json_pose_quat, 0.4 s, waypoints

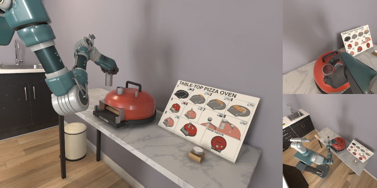R 554 -138 1143, 62 31 -72, 44 -90 0, 35, tips 15 22 124, 24 71 125, 6 72 125, -10 43 56, -22 42 51. Base. Camera -251 -688 1284, 89 37 -26, 40 -91 9
{"arm": {"position": [0.554, -0.138, 1.143], "rotation": [0.087, -0.903, -0.210, -0.364], "gripper": 0.035, "thumb": [0.015, 0.022, 0.124], "index": [0.024, 0.071, 0.125], "middle": [0.006, 0.072, 0.125], "ring": [-0.010, 0.043, 0.056], "little": [-0.022, 0.042, 0.051]}, "base": [0.000, 0.000, 0.000]}

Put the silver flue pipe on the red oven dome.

{"arm": {"position": [0.564, -0.204, 1.173], "rotation": [0.041, -0.923, -0.106, -0.367], "gripper": 0.020, "thumb": [0.017, 0.047, 0.117], "index": [0.023, 0.059, 0.122], "middle": [0.006, 0.059, 0.121], "little": [-0.021, 0.042, 0.051]}}
